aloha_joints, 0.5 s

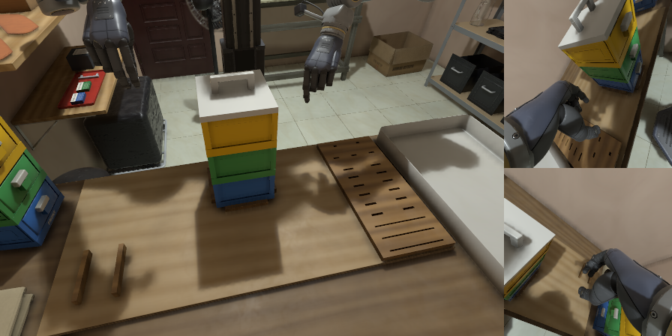R joints 86 82 -68 123 74 -81 34, 411 -308 368, 1 0 -100, 100 1 1, 28, tips 15 25 124, 24 68 125, 6 69 125, -10 40 66, -22 39 60. L joints 66 79 -103 135 51 -57 37, 346 115 244, 0 0 -100, -77 64 0, 36, tips 15 -12 124, 15 -81 125, 6 -44 74, -10 -40 66, -21 -39 60. Torso joints 707. Base. Camera 980 -164 627, -70 12 -70, 19 98 -2
[1.159, 1.370, -1.806, 2.348, 0.897, -1.001, 0.638, 0.37, 0.015, -0.012, 0.124, 0.015, -0.081, 0.125, 0.006, -0.044, 0.074, -0.010, -0.040, 0.066, -0.021, -0.039, 0.060, 1.498, 1.440, -1.184, 2.148, 1.297, -1.417, 0.591, 0.29, 0.015, 0.025, 0.124, 0.024, 0.068, 0.125, 0.006, 0.069, 0.125, -0.010, 0.040, 0.066, -0.022, 0.039, 0.060, 0.707, 0.000, 0.000, 0.000]

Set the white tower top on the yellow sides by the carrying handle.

[1.158, 1.371, -1.804, 2.349, 0.898, -1.002, 0.639, 0.38, 0.015, -0.011, 0.124, 0.015, -0.082, 0.125, 0.006, -0.044, 0.074, -0.010, -0.040, 0.066, -0.021, -0.039, 0.060, 1.539, 1.416, -1.190, 2.114, 1.308, -1.407, 0.506, 0.29, 0.015, 0.026, 0.124, 0.024, 0.068, 0.125, 0.006, 0.069, 0.126, -0.010, 0.040, 0.066, -0.021, 0.039, 0.060, 0.707, 0.000, 0.000, 0.000]
